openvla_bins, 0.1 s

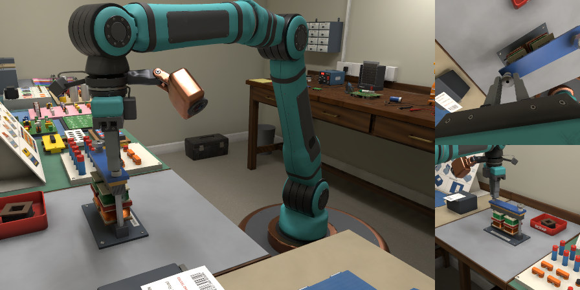R -188 28 650, 0 95 31, -20 -30 93, 25. Base. Camera 390, 1 -95 -31

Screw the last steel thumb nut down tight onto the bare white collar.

128 128 128 128 168 141 50 128 128 128
